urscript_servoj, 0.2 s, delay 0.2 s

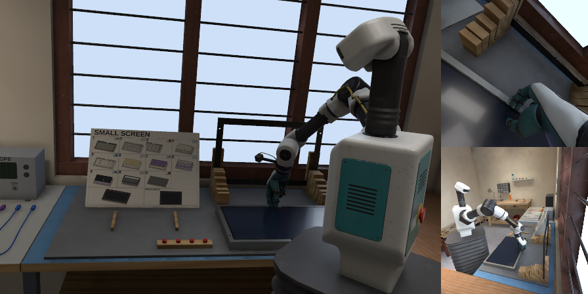R joints -44 129 90 -72 33 -119, 429 -414 875, -27 26 -93, 67 -64 -37, 23, tips 15 28 125, 24 67 125, 6 67 125, -10 40 66, -21 39 59. Torso joints 317. Base. Camera -171 829 1433, 56 -79 -25, -80 -59 8
servoj([-0.7721, 2.2468, 1.5792, -1.2563, 0.5722, -2.0847])
rq_move(194)
set_thumb([0.015, 0.028, 0.125])
set_index([0.024, 0.067, 0.125])
set_middle([0.006, 0.067, 0.125])
set_ring([-0.010, 0.040, 0.066])
set_little([-0.021, 0.039, 0.059])
set_torso([0.317])
set_base([0.000, 0.000, 0.0000])

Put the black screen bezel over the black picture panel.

servoj([-0.7839, 2.2506, 1.5610, -1.2282, 0.5693, -2.1123])
rq_move(198)
set_index([0.024, 0.065, 0.125])
set_middle([0.006, 0.065, 0.125])
set_base([0.000, 0.000, 0.0001])
